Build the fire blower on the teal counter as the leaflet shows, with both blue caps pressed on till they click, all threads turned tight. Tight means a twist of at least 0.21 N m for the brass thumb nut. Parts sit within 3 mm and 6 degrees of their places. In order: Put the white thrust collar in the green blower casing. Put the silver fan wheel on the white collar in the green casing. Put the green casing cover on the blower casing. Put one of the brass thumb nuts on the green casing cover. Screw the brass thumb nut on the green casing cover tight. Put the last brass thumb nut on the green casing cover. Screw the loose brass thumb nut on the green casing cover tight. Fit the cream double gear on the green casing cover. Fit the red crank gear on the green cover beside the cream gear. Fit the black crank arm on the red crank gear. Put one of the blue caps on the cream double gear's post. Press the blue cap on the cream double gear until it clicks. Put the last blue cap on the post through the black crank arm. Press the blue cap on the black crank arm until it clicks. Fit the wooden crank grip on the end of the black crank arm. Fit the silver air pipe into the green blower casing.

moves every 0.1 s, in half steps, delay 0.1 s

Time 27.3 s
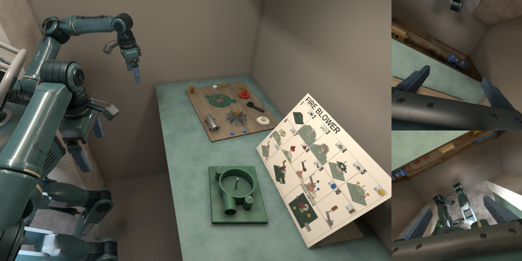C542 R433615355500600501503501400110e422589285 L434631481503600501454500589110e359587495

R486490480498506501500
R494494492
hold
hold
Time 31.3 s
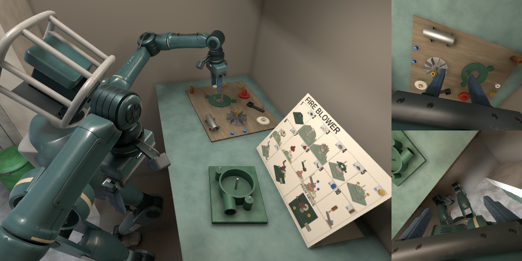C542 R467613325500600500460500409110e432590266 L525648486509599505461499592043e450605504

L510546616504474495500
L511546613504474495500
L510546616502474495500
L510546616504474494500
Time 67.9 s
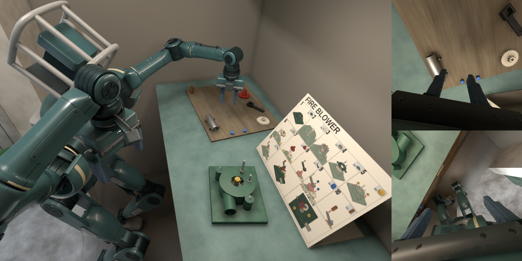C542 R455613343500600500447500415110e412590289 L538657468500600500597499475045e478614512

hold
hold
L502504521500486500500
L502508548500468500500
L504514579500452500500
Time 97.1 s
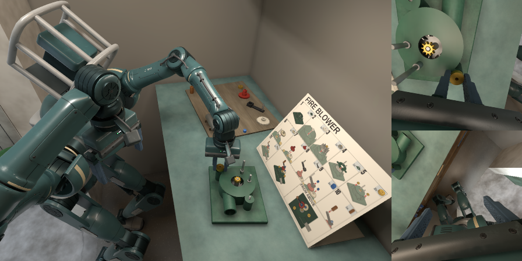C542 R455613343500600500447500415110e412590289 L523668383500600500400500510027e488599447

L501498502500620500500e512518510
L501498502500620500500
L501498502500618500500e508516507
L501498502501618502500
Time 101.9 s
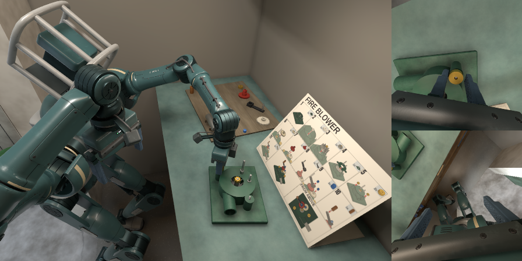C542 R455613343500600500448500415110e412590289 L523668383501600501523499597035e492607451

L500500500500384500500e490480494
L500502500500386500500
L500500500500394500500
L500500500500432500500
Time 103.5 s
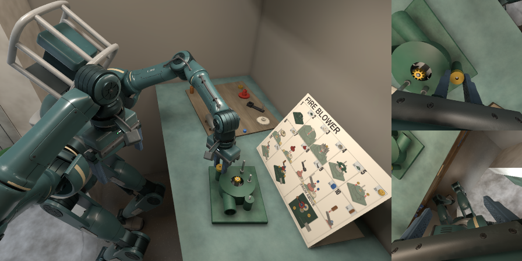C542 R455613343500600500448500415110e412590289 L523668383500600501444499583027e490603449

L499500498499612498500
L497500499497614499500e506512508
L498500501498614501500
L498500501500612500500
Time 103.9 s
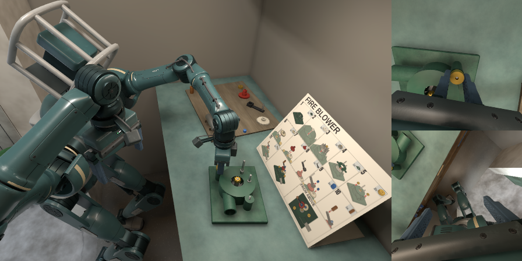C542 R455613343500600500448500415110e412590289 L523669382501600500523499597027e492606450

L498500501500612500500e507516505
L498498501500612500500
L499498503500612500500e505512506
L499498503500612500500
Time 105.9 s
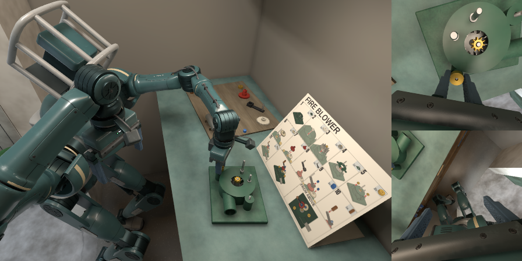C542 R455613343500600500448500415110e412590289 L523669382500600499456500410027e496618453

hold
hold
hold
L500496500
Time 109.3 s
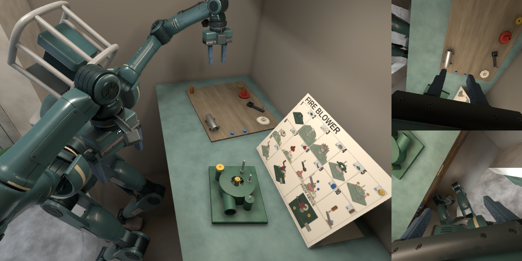C542 R455613343500600500448500415110e412590289 L523616482504599491595499532044e463597517

hold
hold
B500500496
B500500482
B501500464
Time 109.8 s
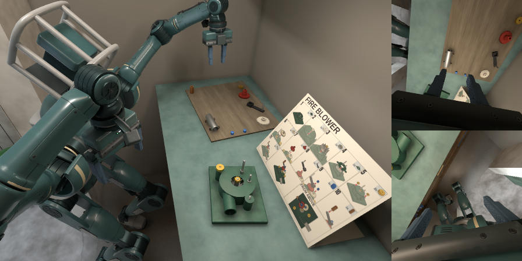C542 R454613343500600500447500415110e412590289 L523616481504599491595499532044e463597517

B501501449
B502501440
B501501437
B501501443
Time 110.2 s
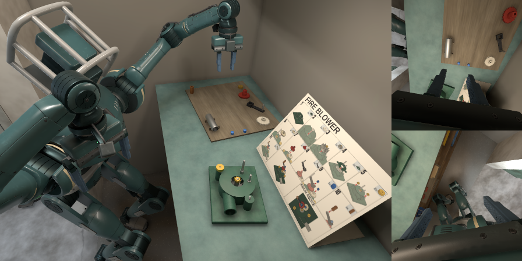C542 R445613336500600500436500423110e396590288 L532616464502599490598499519044e477597507

B501501456
B501500473
hold
hold
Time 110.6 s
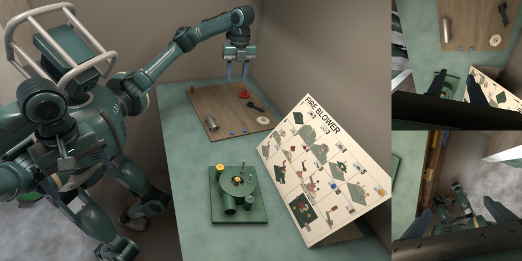C542 R435613330500600500426500432110e380590290 L539616445501600490600500505044e490597496

hold
hold
hold
L506510520500486500500
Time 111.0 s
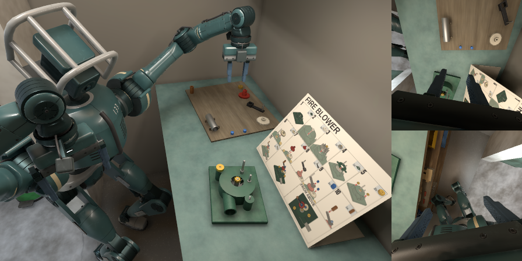C542 R435613330500600500426500432110e380590290 L539616445501600490600499505044e490597496

L513522543499470498500
L520534566498456496500
L526540581498444496500
L530546595498434496500
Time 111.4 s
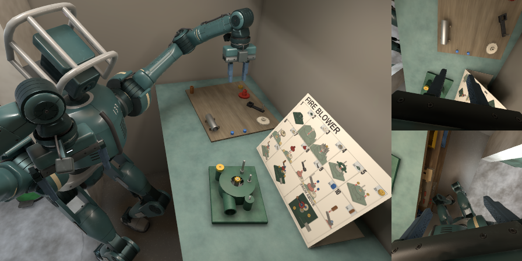C542 R435613330500600500426500432110e380590290 L541621453504599490597498524044e489601501

L532552603498428496500e475544549
L534556606498424496500e475544544
L535554608498424496500e479546538
L534554611500424496500e482544531
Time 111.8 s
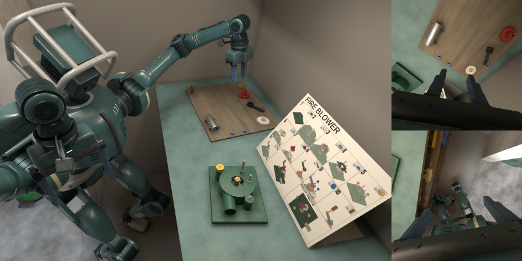C542 R435613330500600500426500432110e380590290 L548631474511599493572497569044e484611511

L533556609500424496500
L533554609498424496500
L531556610498426496500
L531556610500424496500
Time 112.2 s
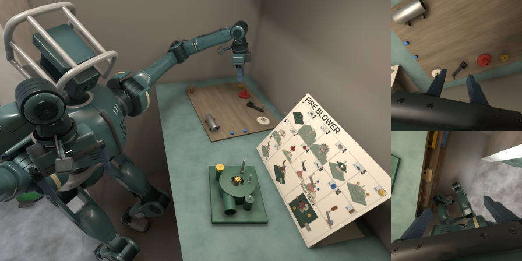C542 R435613330500600500426500432110e380590290 L555643498516599499524497597044e481620517

L531554610500424496500
L533554609498426496500
L532554607498426496500
L531554605500426496500
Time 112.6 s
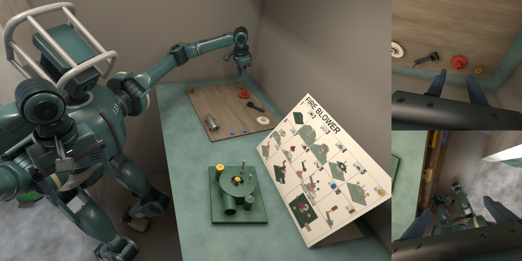C542 R435613330500600500426500432110e380590290 L561655521516598508469498595044e481624518

L529554595500432496500
L522558570498450496500
L516558541499470498500
L509552518
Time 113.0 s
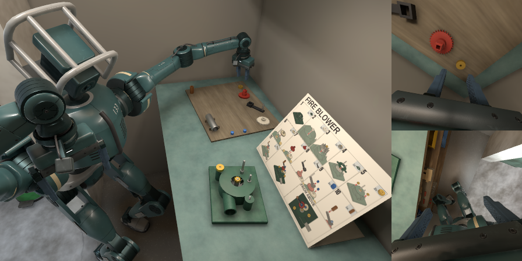C542 R435613330500600500426500432110e380590290 L566667541513598514429499570044e487623512

L505542504502496499500
L502524499
hold
hold
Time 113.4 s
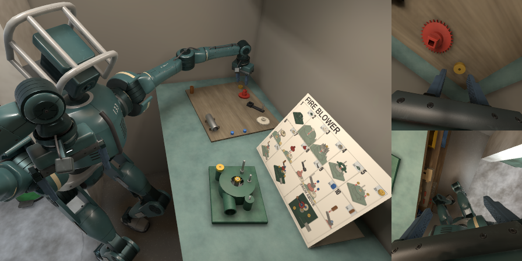C542 R435613330500600500426500432110e380590290 L567676544512598516424499565044e489625511

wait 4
L501500502
hold
hold
hold
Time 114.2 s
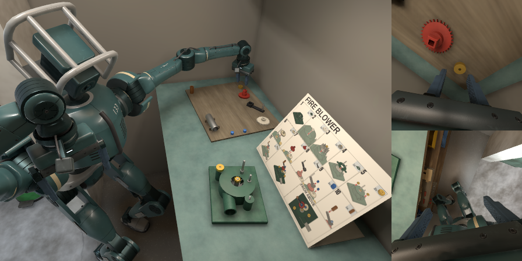C542 R435613330500600500426500432110e380590290 L567676544513598516425499566044e489625510

L496516505499502498500
L493532508497502499500
L494538510
L499532503
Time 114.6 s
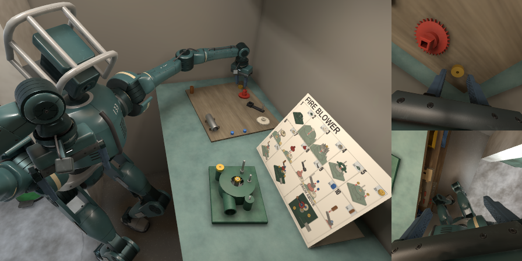C542 R435613330500600500426500432110e380590290 L566680545513598515425500566044e488627512

L500518500
L500506500
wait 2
L500500500500500500460
L500500500500500500460
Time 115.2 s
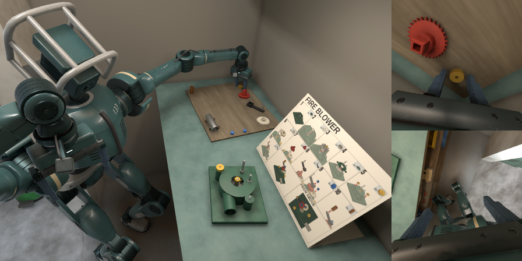C542 R435613330500600500426500432110e380590290 L566683545513598515425500566044e488628512

L500500500500500500460
L500500500500500500466
hold
hold
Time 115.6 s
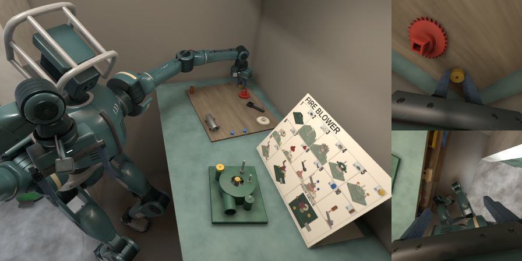C542 R435613330500600500426500432110e380590290 L566683545513598515425500566027e488628512

L500492500
L500476500
L500458496
L497444486
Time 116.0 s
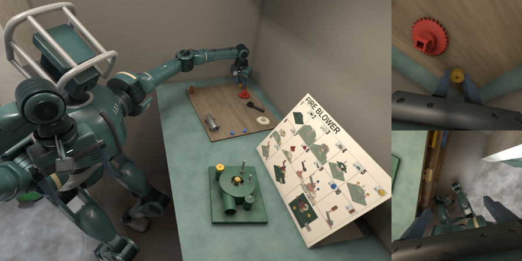C542 R435613330500600500426500432110e380590290 L566681545513598514425500566027e488628512

L494444462500496500500
L490454429500490500500
L487466401500488500500
L485472387501488502500
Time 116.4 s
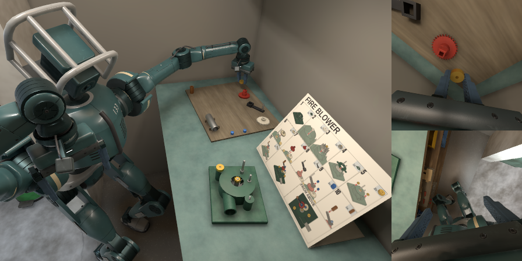C542 R435613330500600500426500432110e380590290 L565670534513598515422501563027e485626515

L484474380501486502500
L484474380498486501500e504482494
L485476379498486501500e513480486
L484474380498486501500e517474480
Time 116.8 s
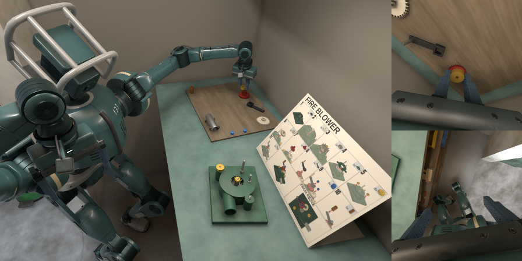C542 R435613330500600500426500432110e380590290 L562664509512598517416501555027e483625516

L485478378499488503500e524472472
L484474380498488501500e528472468
L485476379498486501500e531466459
L485476382498486501500
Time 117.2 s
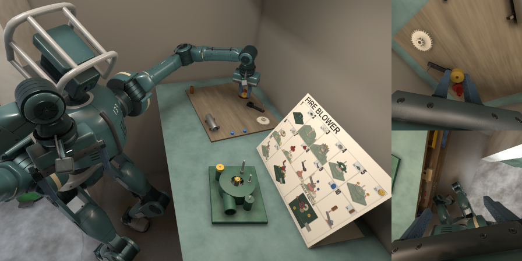C542 R435613330500600500426500432110e380590290 L559659484510598517412501547027e488620510

L486474381500486500500
L486474381500486500500
L485476382500486500500
L485476382498488501500e532462427
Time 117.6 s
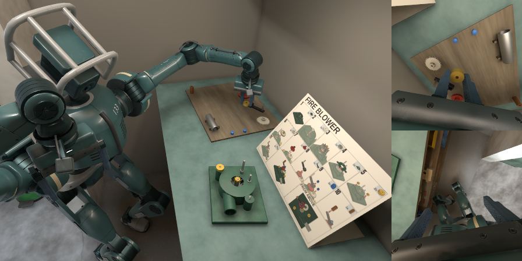C542 R435613330500600500426500432110e380590290 L556653458508598519407501537027e495612499

L486474381498488501500e529462420
L486474381500486500500e527466412
L485476382500486500500e523474409
L485476384500486500500e517476406
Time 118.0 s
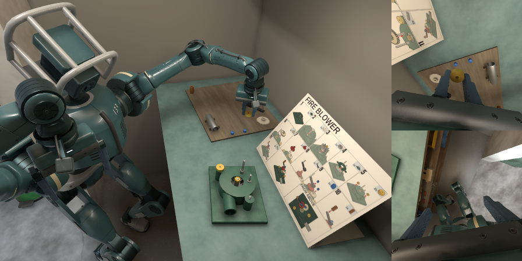C542 R435613330500600500426500432110e380590290 L553648433506598519404500528027e502605482

L487476392500488500500e511480407
L488480407500490500500
L491484426498492501500
L493488447
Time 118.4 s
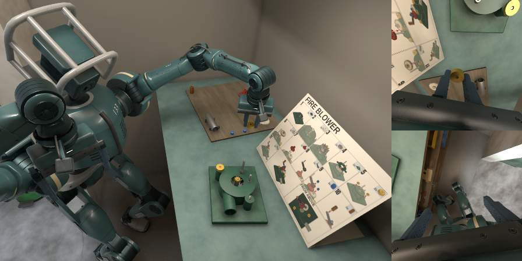C542 R435613330500600500426500432110e380590290 L551643411504598520402500520027e505600462

L495494469500496500500
L498498487
L501498497499500498500
hold
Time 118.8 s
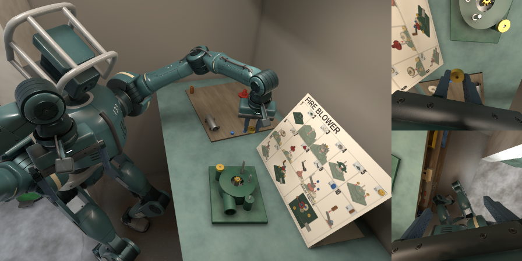C542 R435613330500600500426500432110e380590290 L550642406503598520401500517027e505600455

hold
L500500500 B501498495
B505494481
B509488465
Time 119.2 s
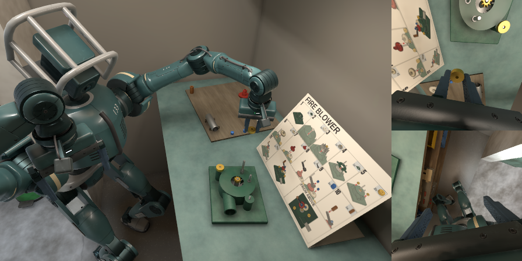C542 R435613329500600500426500433110e379590289 L550642404504598519402501518027e505600455

B511485456
B510487460
B506492476
hold
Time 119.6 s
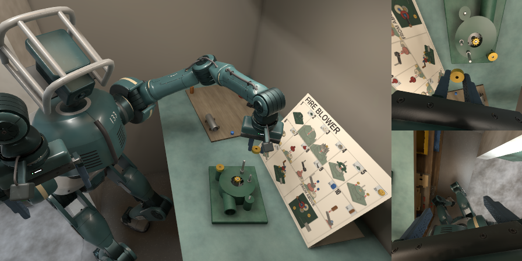C542 R426613318500600500419500442110e367590286 L549642379507598519405501530027e510600436

hold
hold
hold
hold
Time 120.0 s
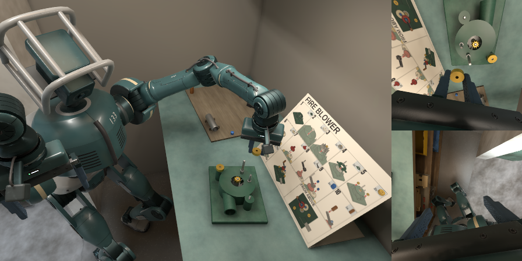C542 R426613318500600500418500442110e366590285 L549642379507598518405501530027e511600434

hold
L496510484500498500500
L493520468500496500500
L488530450500494500500
L485536440500494500500
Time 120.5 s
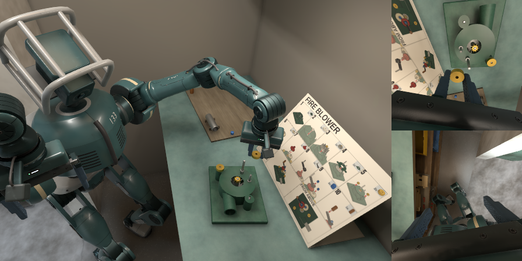C542 R426613318500600500418500442110e366590285 L549644375506598519404501529027e511601431

L482544430500492500500
L482548426500492500500
L484550434500492500500
L487546448
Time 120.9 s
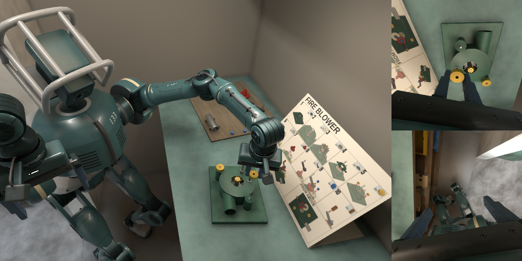C542 R426613318500600500418500442110e366590285 L545653361505598519403500523027e510606418

L493540470
L499532489e499508494
L500518500
L498504501500498500500
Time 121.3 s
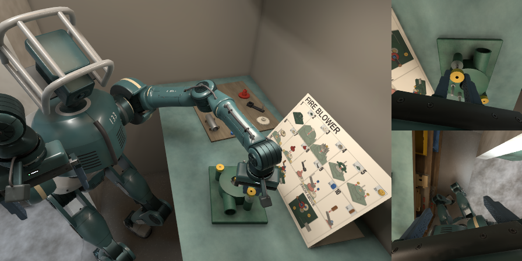C542 R426613318500600500418500442110e366590285 L544662354505598519402501521027e508611411

L500500500
hold
hold
L503502501497500499500
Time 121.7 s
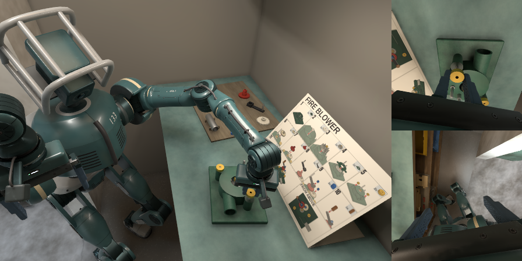C542 R426613318500600500418500442110e366590285 L543663354505598519402501521027e508610411

L503508501496500497500
L503512501
L500514500
L500512500
